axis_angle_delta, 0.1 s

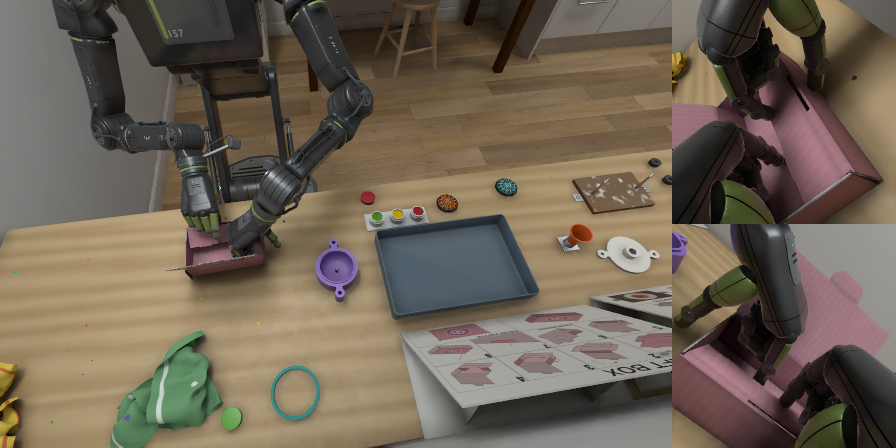R 477 -14 36, 35 4 -94, 93 13 35, 23, tips 15 21 124, 14 74 125, 6 44 74, -10 40 66, -21 39 59. L 529 65 18, 14 6 -99, -6 100 5, 63, tips 15 9 124, 15 -95 127, 6 -43 74, -10 -40 66, -21 -39 60. Base. Camera 920 207 749, -51 7 -86, 14 99 0

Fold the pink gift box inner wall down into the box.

right position: 0.1 0.0 -0.2; rotation: 0.79 0.61 0.00 0.5; gripper: 0.8; thumb: 0.1 0.5 -0.1; index: 0.2 -0.7 -0.1; middle: 0.0 0.0 -0.1; ring: 0.0 0.1 -0.1; little: 0.0 0.0 -0.1
left position: -0.2 0.3 -1.1; rotation: 0.85 0.53 -0.01 2.3; gripper: 6.0; thumb: 0.0 0.0 0.0; index: 0.4 0.5 0.1; middle: 0.0 0.0 0.0; ring: 0.0 0.0 0.0; little: 0.0 0.0 0.0
base: 0.0 0.0 0.0
